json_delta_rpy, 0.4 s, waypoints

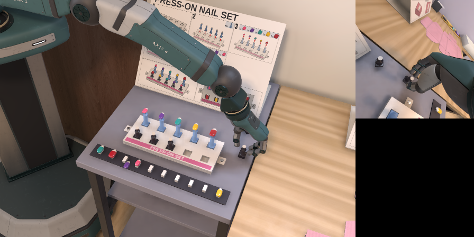R 626 491 30, -16 -8 -98, 79 58 -18, 23, tips 15 27 124, 24 65 125, 7 66 126. Base. Camera 1100 -26 828, -59 37 -72, 51 86 2

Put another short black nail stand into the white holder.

{"arm": {"position": {"x": -0.1, "y": 0.6, "z": -9.0}, "rotation": {"roll": 0.1, "pitch": -0.1, "yaw": 0.0}, "grip": 0.10, "thumb": {"thumb_x": 0.1, "thumb_y": 6.1, "thumb_z": 0.0}, "index": {"index_x": 0.1, "index_y": -9.0, "index_z": 0.1}, "middle": {"middle_x": 0.0, "middle_y": -9.8, "middle_z": 0.1}}}
